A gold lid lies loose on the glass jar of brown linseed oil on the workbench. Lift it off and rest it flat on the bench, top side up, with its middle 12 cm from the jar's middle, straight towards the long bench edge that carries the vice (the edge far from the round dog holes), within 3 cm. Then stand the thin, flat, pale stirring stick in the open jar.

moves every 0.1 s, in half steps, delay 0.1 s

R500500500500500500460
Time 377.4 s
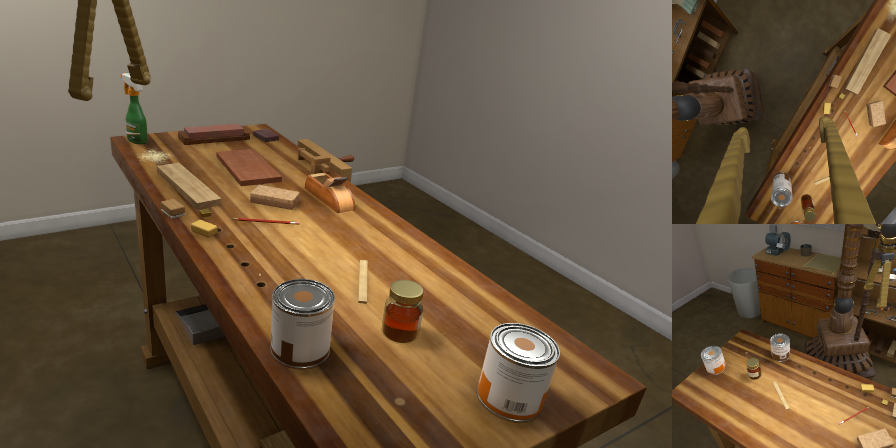C526 R398572521500600500537500593140

R509502489500500500460
R524506471500500500460
R545510450500504500500
R565514435500506500460
R578518429499510498461
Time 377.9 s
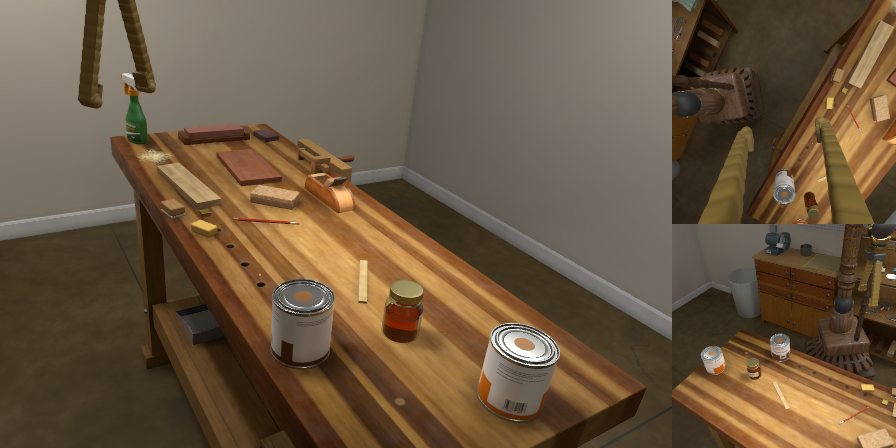C526 R405574514499600500539500592121

R582522429497514499500
R588524434497518497500
R592528439497520497500
R593530444497522497500
R595530450497522497500
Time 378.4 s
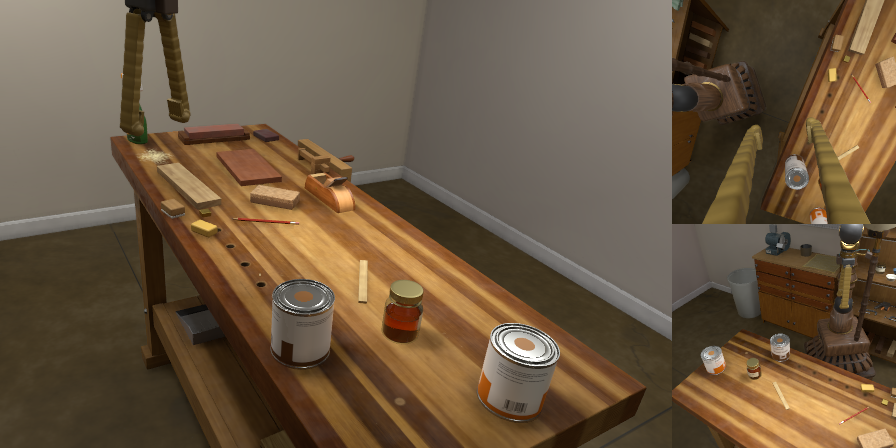C526 R428580497498600501552500585087

R599532455497522497500
R600534459497524497500
R601536463497524497500
R601538467499522496500
R601538469499522496500
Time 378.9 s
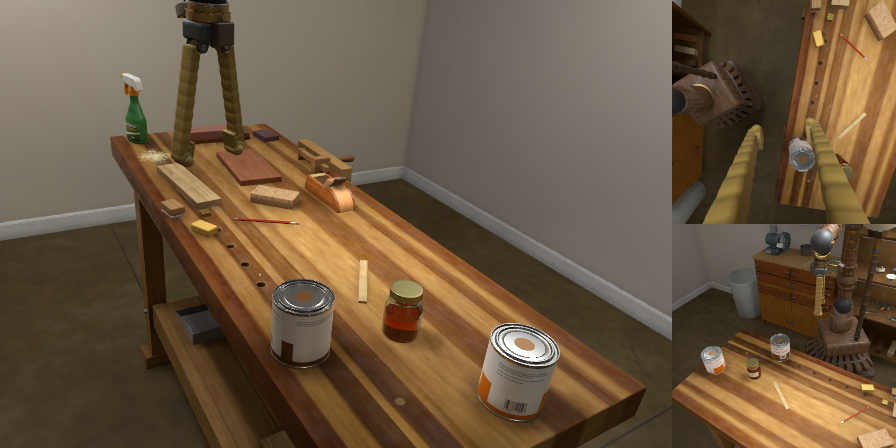C526 R454589486498600501569501573086

R603538473497524497500
R604540477497524497500
R605542479497522497500
R604542483499522496500
R603544486499524496500
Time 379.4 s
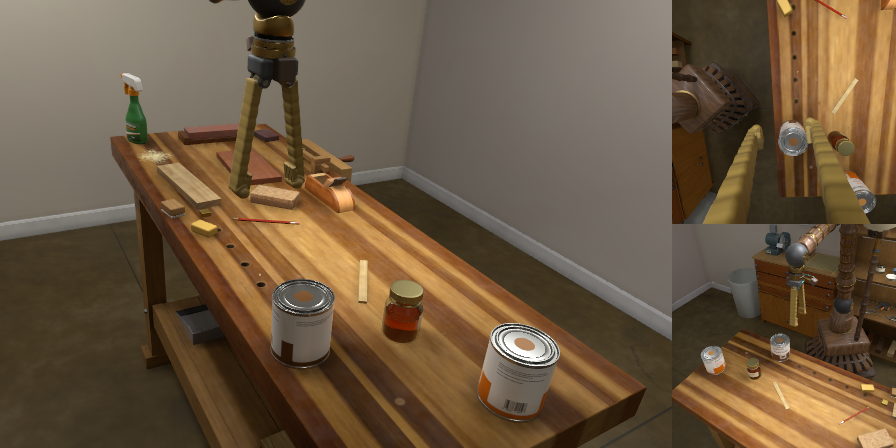C526 R481600479499600500582501557086

R603544488499524496500
R602546490499522498500
R603548492499522498500
R601548494499522496500
R599550495499522496500
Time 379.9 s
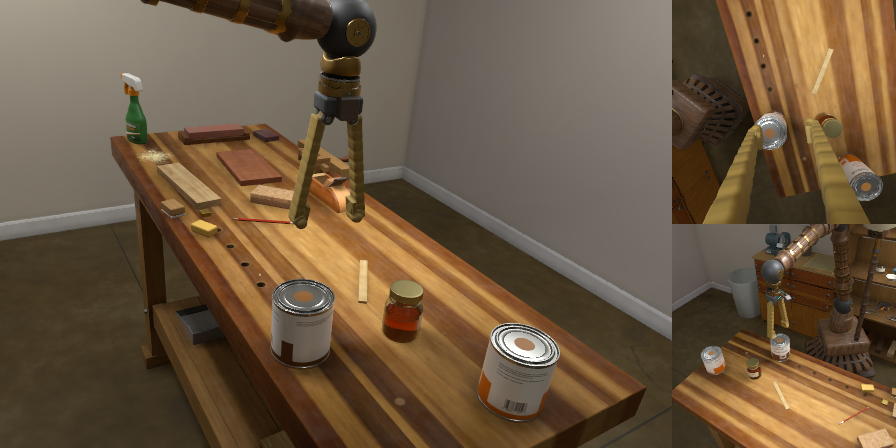C526 R509612476499600500592501538086

R598550498499520498500
R597554500499516498500
R595556503499512498500
R589558503499508498500
R583560504
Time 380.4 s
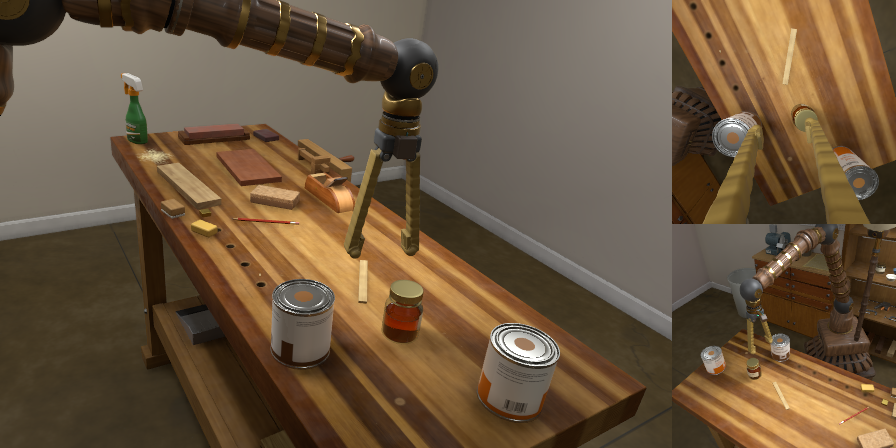C526 R534626476498600500597502524086

R564552504
R543542503501500496500
R523524501
hold
hold
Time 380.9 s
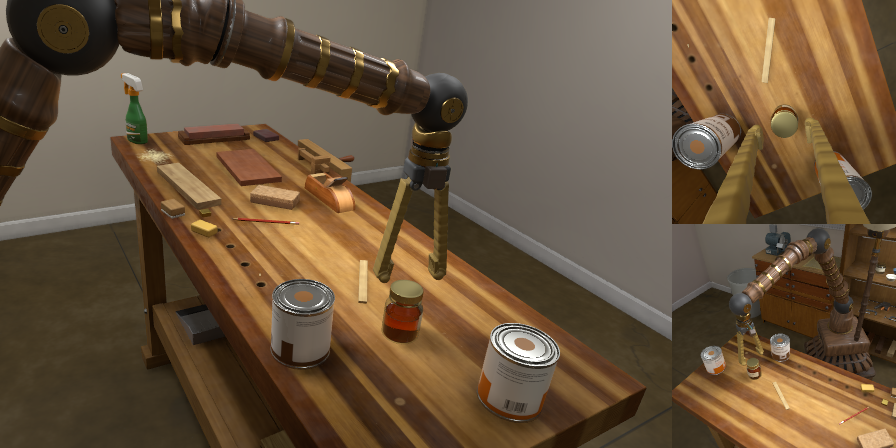C526 R547637477500600500597500523086

hold
hold
hold
R497498499
hold
hold
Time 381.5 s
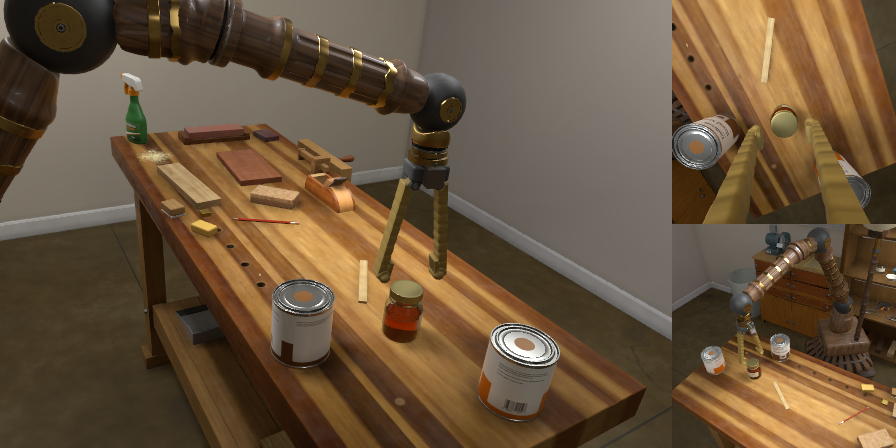C526 R547637477500600500597500523086

R500504500
R498522501
R495540504
R497544503
R498534501
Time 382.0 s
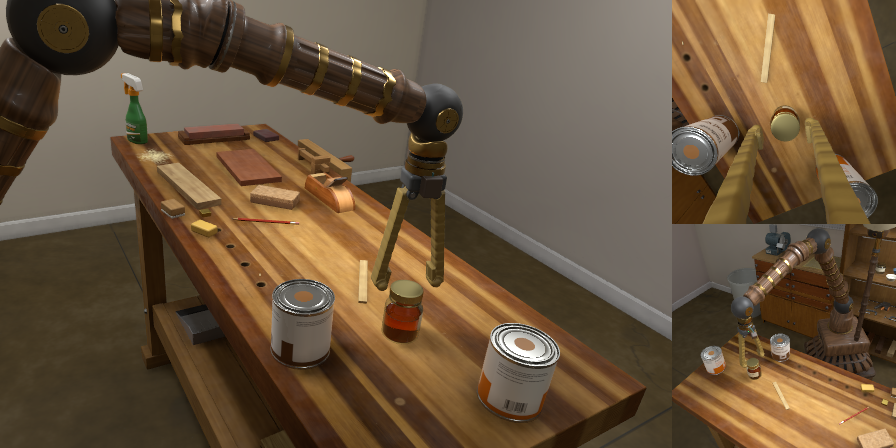C526 R546643477500600500597500523086

R499518498
R500506500
hold
hold
R502500499500500500460
R504502501500500500460
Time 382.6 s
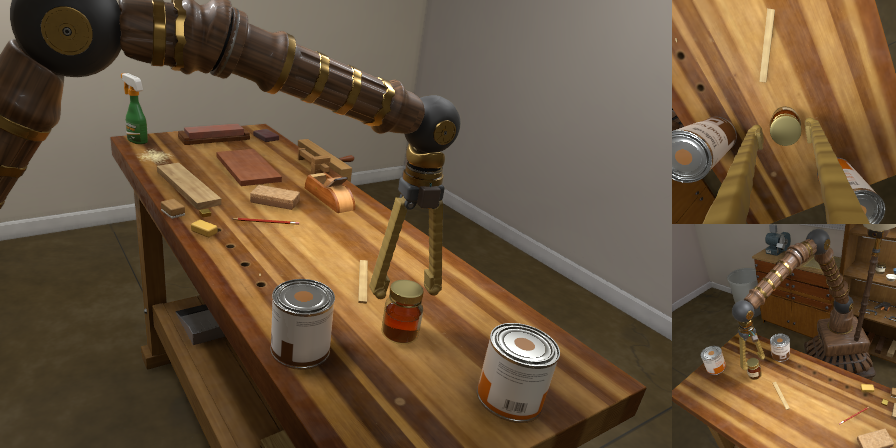C526 R546647477500600500597500523086

R504502501500500500460
R502500499
R499498498500500500460
R500500500500500500460
R500500500500500500460
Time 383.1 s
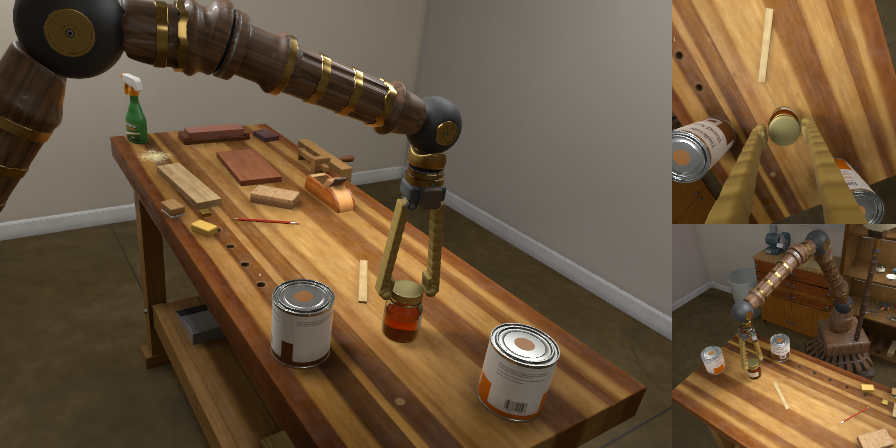C526 R547647477500600500597500523065

R500500500500500500490
R500500500500500500490
R500500500500500500490
hold
hold
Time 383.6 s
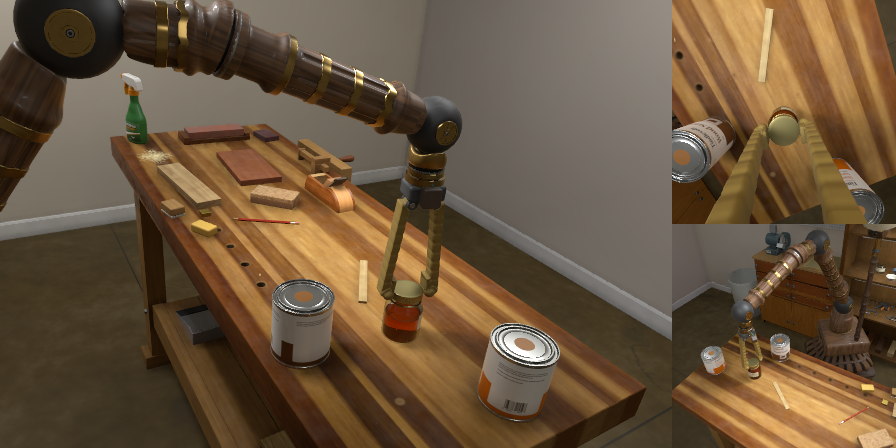C526 R547647477500600500597500523062

R500498500
R500496500
hold
R498492501
R498486501
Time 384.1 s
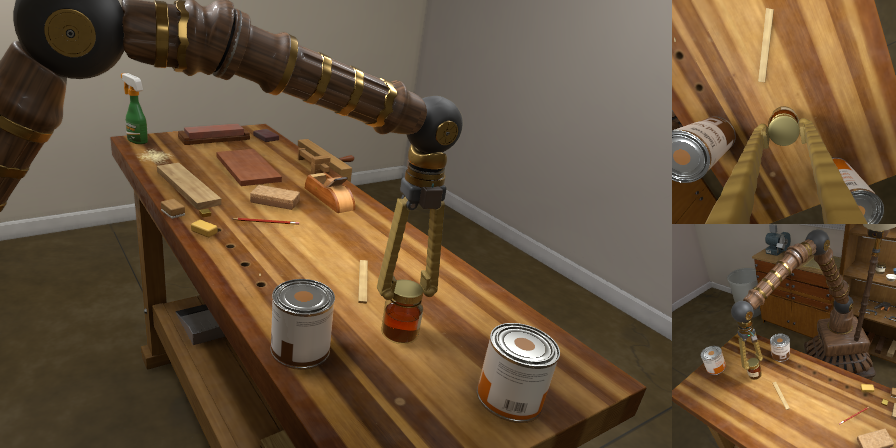C526 R547647477500600500597500523062

R500480500
hold
R499496498
hold
R500498500
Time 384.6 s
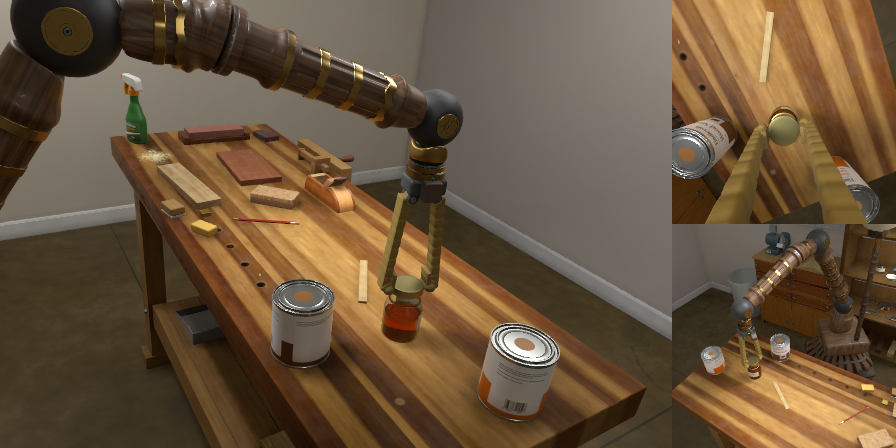C526 R547644477500600500597500523062

hold
hold
R508480506
R523464513
R549462528500502500500
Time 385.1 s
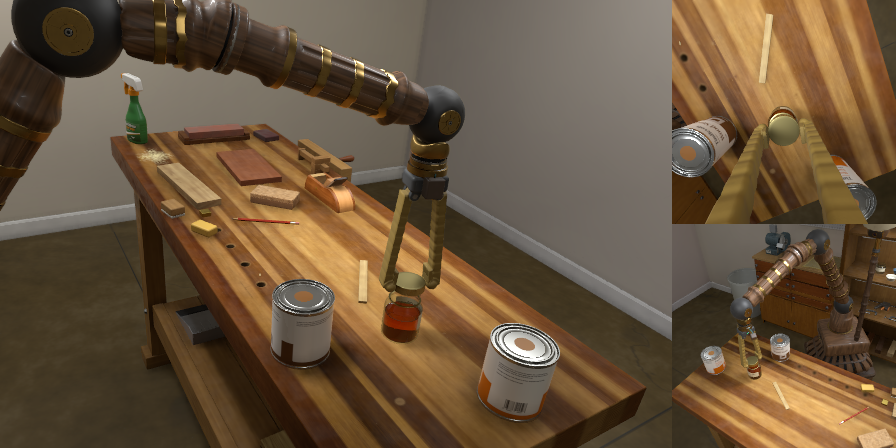C526 R548641478500600500597500523062

R573478544500504500500
R584506551500506500500
R581536549500506500500
R568566541502506499500
R550588530501506497500
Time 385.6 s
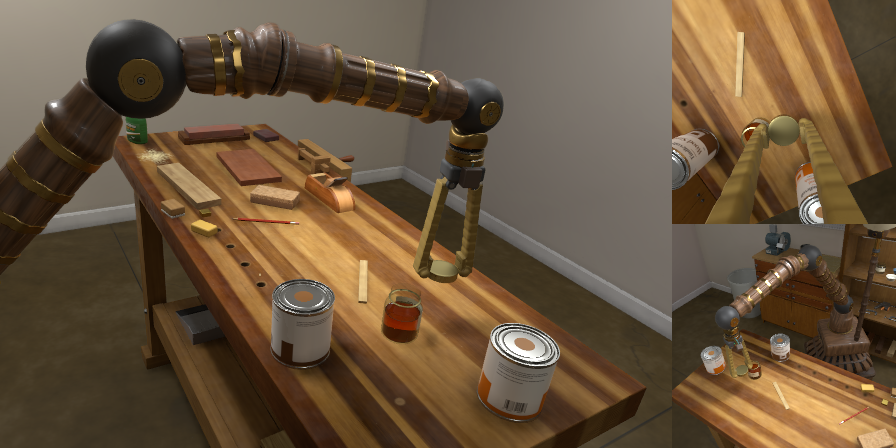C526 R567642490499600499598501519062

R531598519
R516598512501502497500
R506584504
R500564500
R500540500
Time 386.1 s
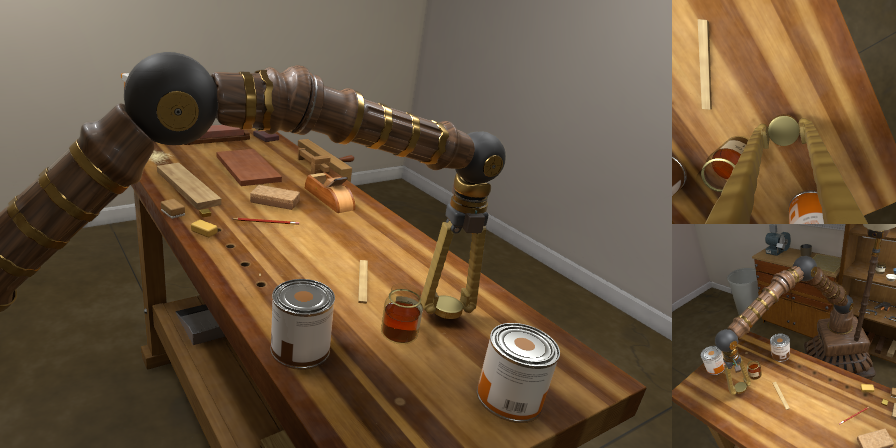C526 R573666493500600500599500516062

R500524500
R500510500
hold
hold
R500500500
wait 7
R500500500500500500518
hold
hold
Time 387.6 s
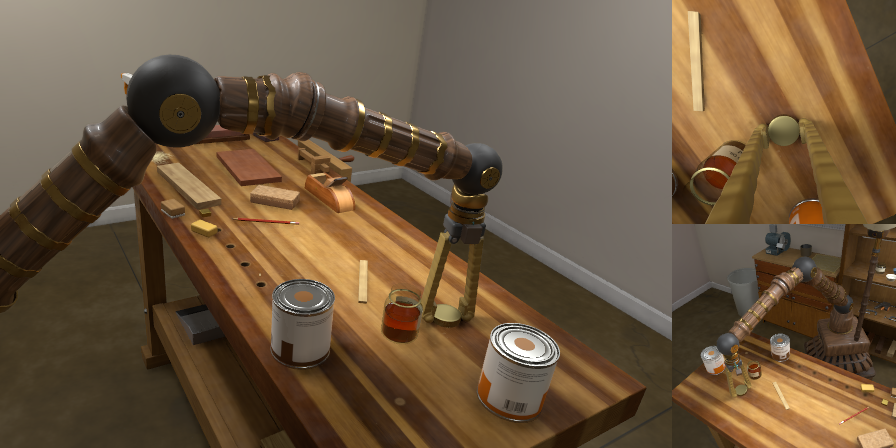C526 R573670493500600500599500516062

hold
hold
hold
hold
R497486503
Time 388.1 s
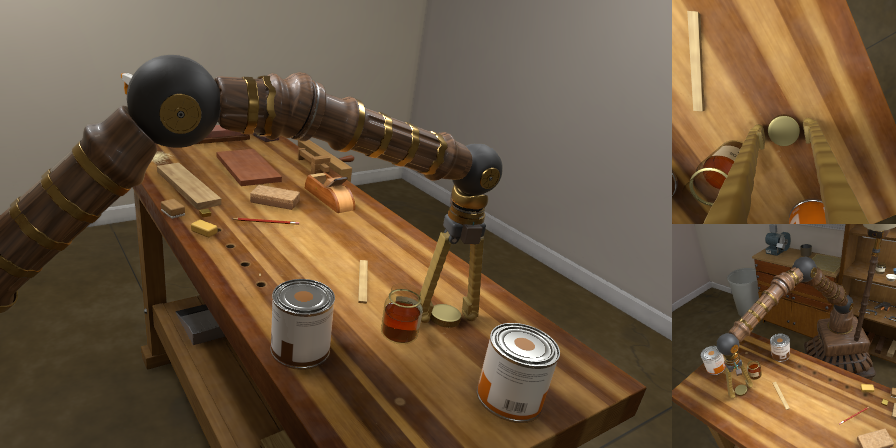C526 R573670493500600500599500516080

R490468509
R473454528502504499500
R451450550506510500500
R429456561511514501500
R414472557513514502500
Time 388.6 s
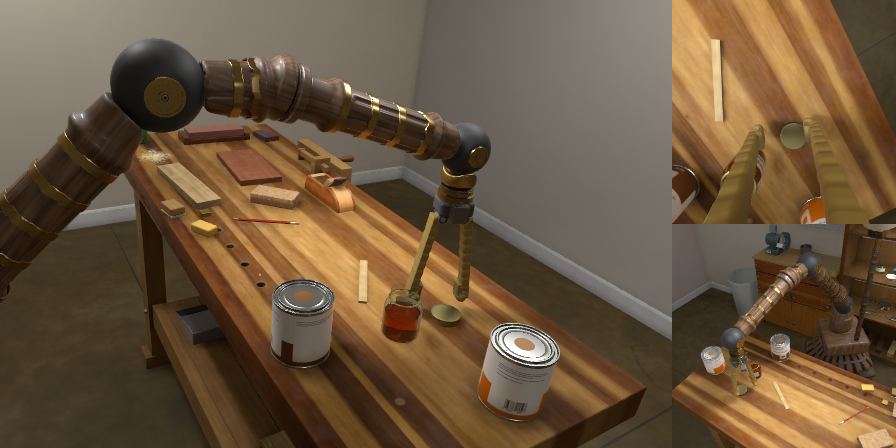C526 R566661501500600503599499511080

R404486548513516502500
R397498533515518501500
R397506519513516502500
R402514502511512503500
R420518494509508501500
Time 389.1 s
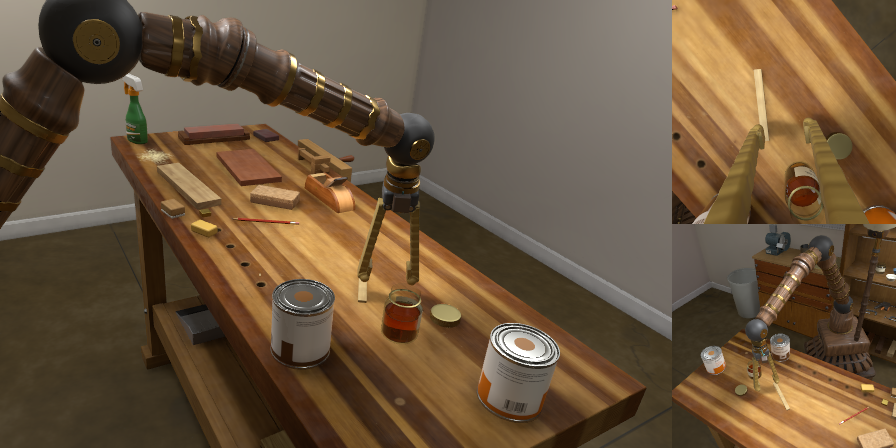C526 R540660510501599514600499496080

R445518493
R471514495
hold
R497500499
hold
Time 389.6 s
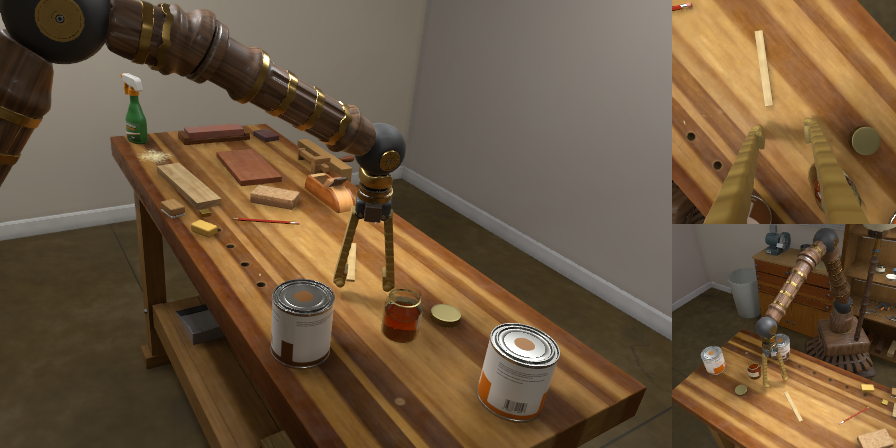C526 R529663509502598517600499494080

R500498500501500502470
R499500509
R493498525
R488496546
R481494565500498500500
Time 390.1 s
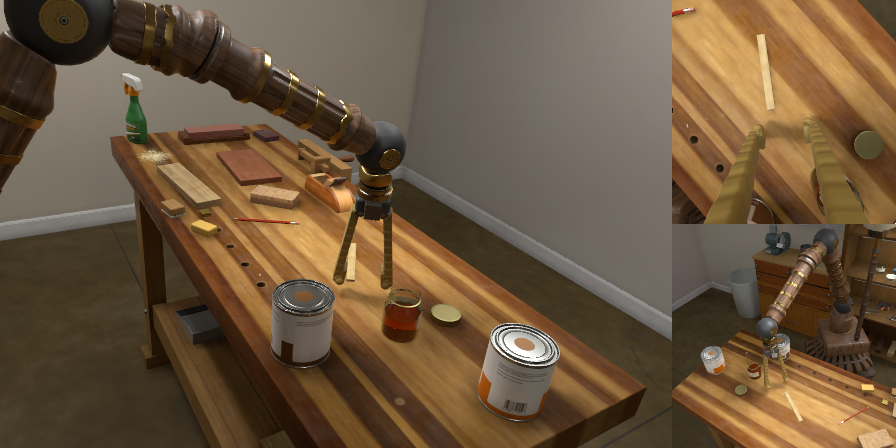C526 R528663512501598518600500494075

R480494569
R482496567500498500500
R486500553
R489506537
R495506518
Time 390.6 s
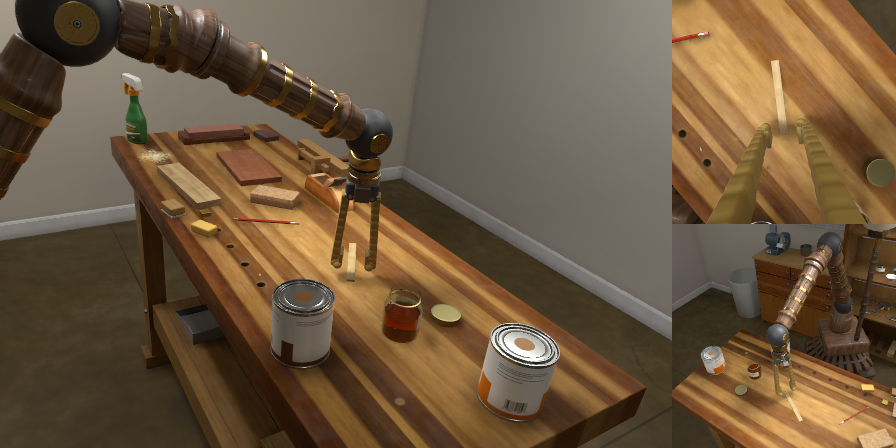C526 R524662529501599517600500495050

R498504507
hold
hold
R500500500500500500485
R500512500
R500526500500502500500
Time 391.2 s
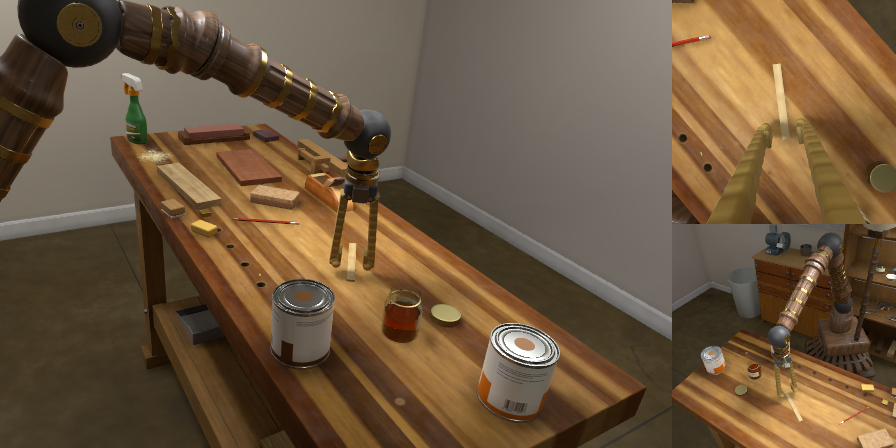C526 R523663530501599517600500495050

R499528498
R500522500
R500516500
R498514501
hold
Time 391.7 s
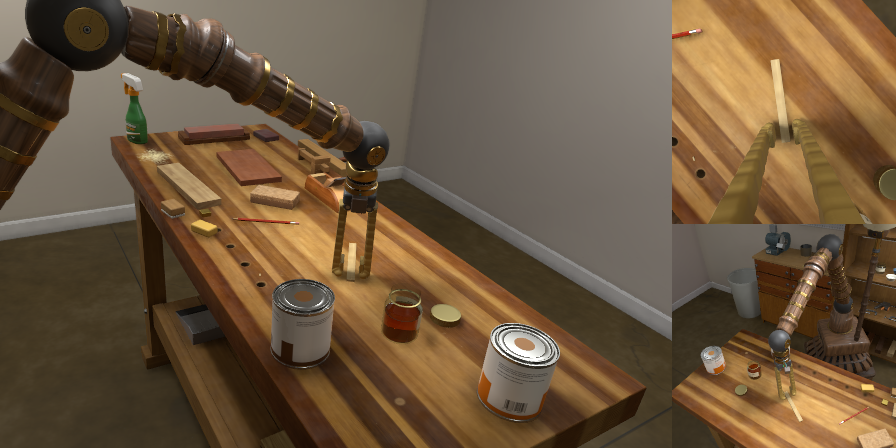C526 R523670530501599517600500494035

hold
R500504500500500500490
R500502500500500500490
R500502500500500500490
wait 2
R500502500500500500478
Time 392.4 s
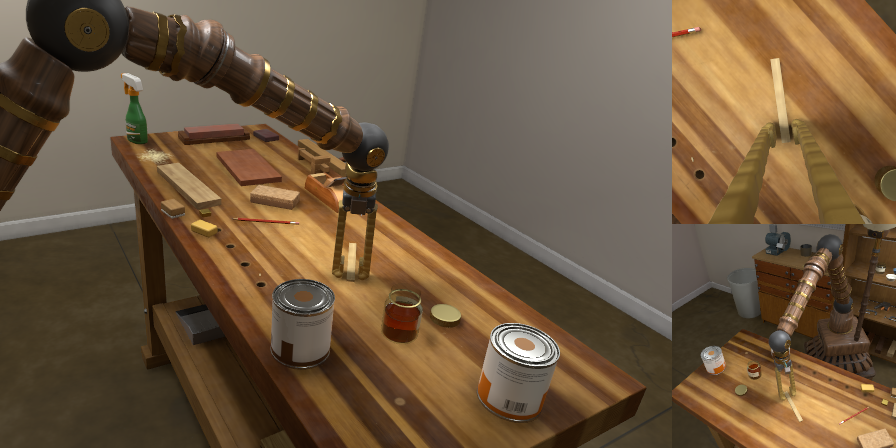C526 R523670530501599517600500494030

hold
hold
hold
hold
hold
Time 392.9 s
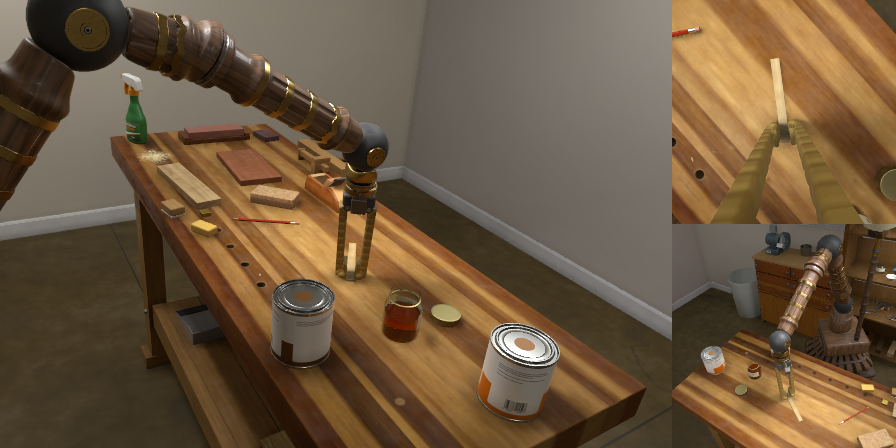C526 R523670530501599517600500494017

hold
R500500500
R499486498
R501466496
R506438485492496501500
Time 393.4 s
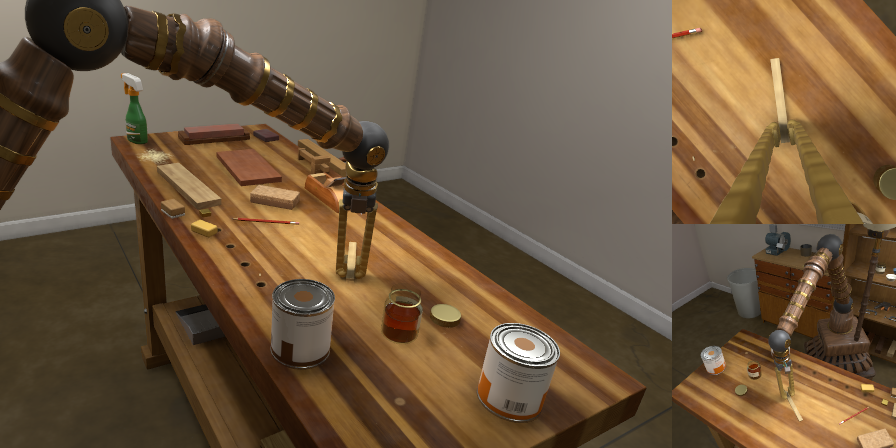C526 R523668530501599517600500494016

R509420476482494502500
R513414468473492500500
R514418464466490500500
R515422462462488500500
R518424458462488500500
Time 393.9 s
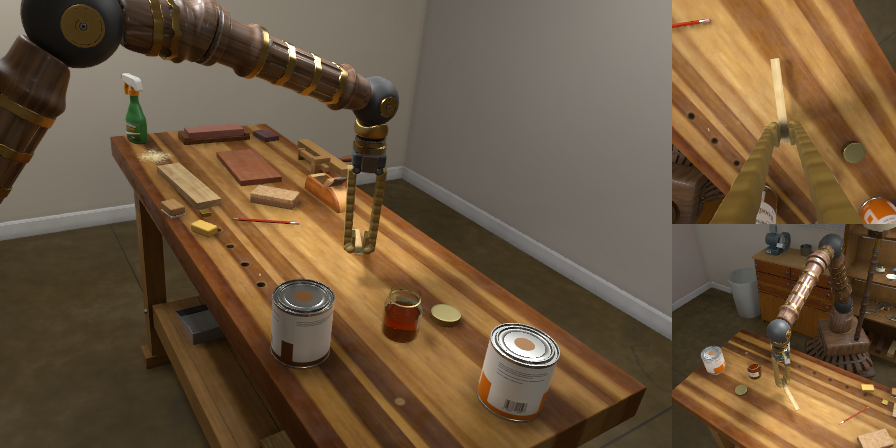C526 R526648523500600497600500501016

R519428456462488500500
R519430454461488498500
R520432451463488495500
R523430448463488495500
R524434446463488495500
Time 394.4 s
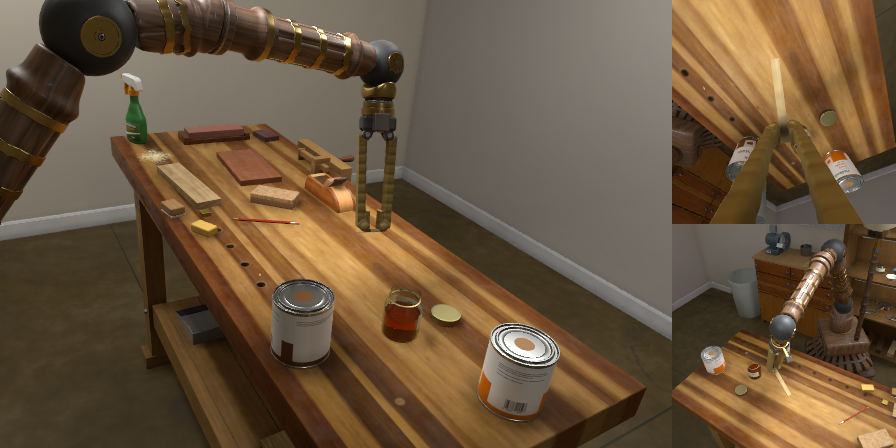C526 R532629510505594466599500513016

R524438444460490494500
R525442439462488493500
R528444436462488493500
R529448434463488491500
R530454431463488491500
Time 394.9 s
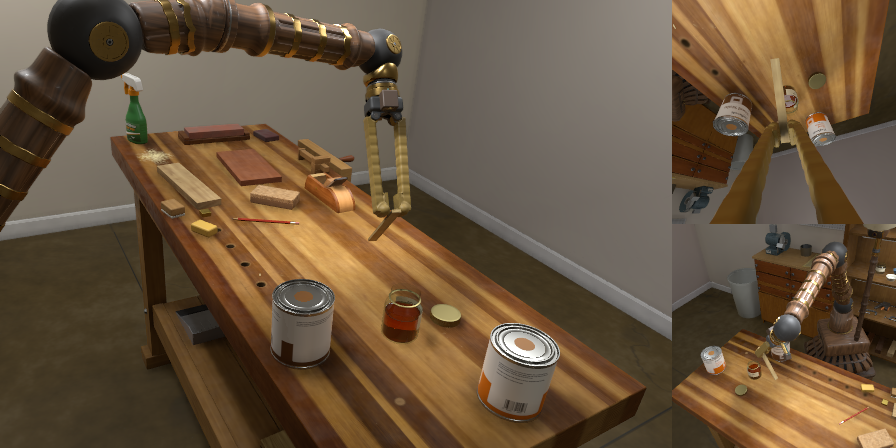C526 R538613495514578439597500523016

R531460427463488489500
R532470424463488489500
R534482424467488490500
R535494426472490492500
R528502438484494495500
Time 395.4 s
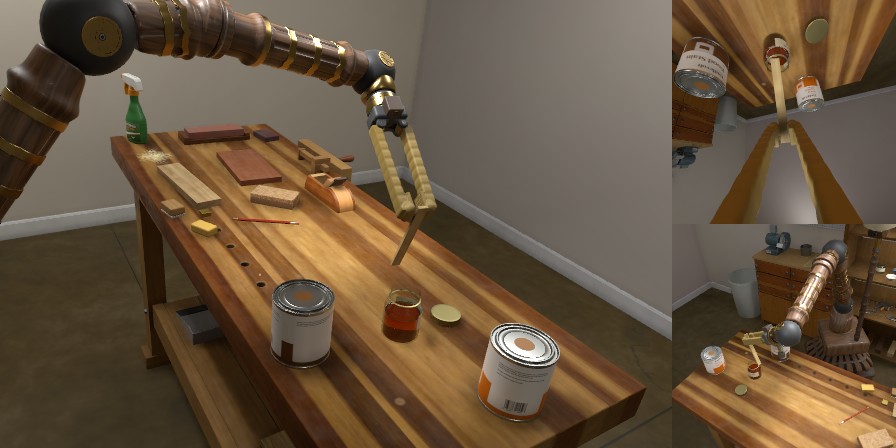C526 R547605475527555421594500533016

R518506458492498496500
R508504480
hold
R499500498
hold
hold
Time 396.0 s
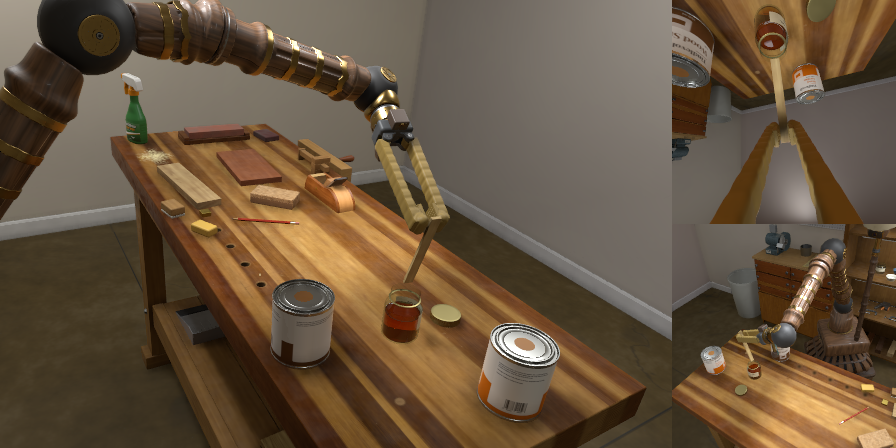C526 R551606467530550419594500534016

hold
R499520504
R496544508
R495566512
R494578515
R494584515
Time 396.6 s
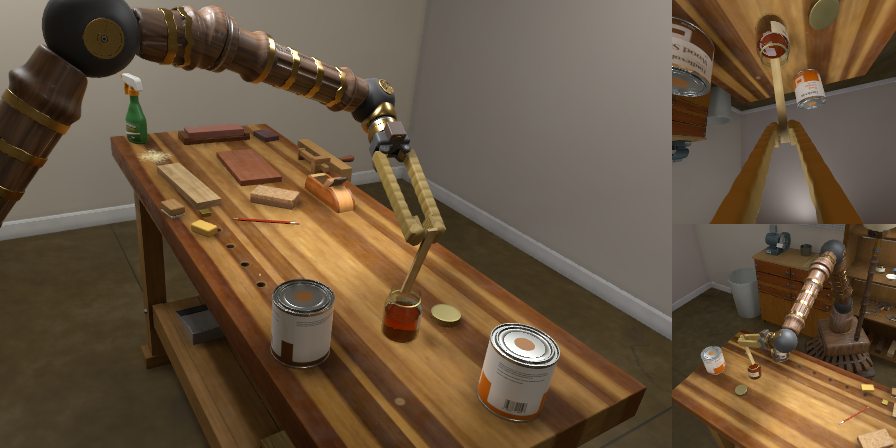C526 R550614469530550418594500534016

R494578513
R495560512
R497544509
R497530505
R499520503
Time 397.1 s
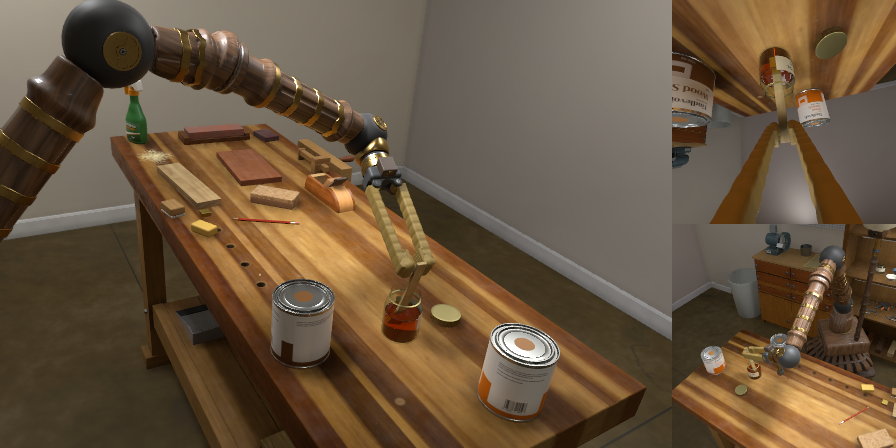C526 R549632472530550418594500534016

R498508501
hold
hold
R500500500
hold
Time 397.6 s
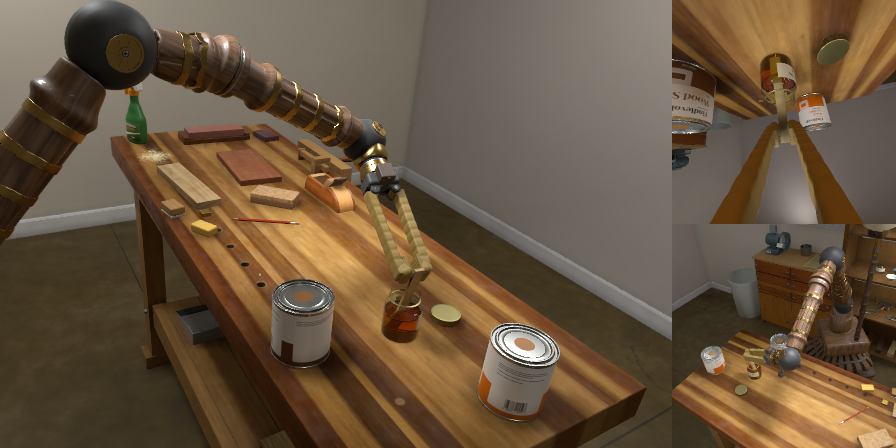C526 R548635473530550419594500534016

hold
R500498500500500500529
hold
hold
hold
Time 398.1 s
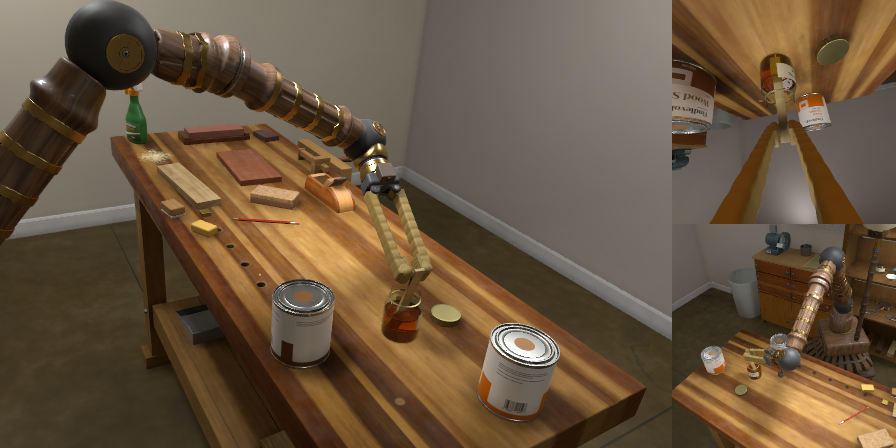C526 R549635473530550419594500534016

hold
hold
hold
hold
hold
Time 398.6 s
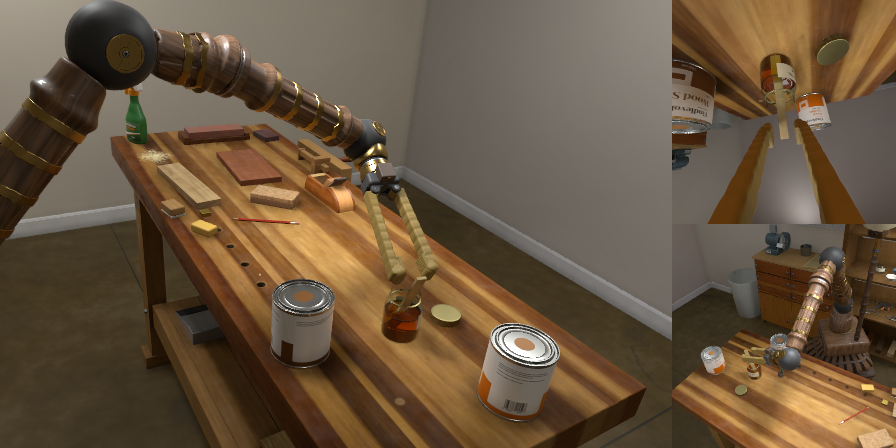C526 R549635473530550419594500534045

hold
R497492509
R490478526
R483458544
R480440555
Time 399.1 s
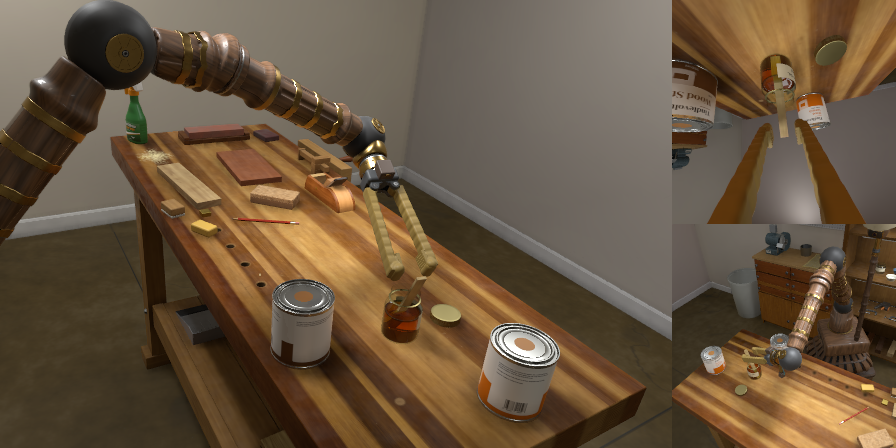C526 R548633475530550419594500534045

R483436550
R488448533
R493468517
R498486507
hold
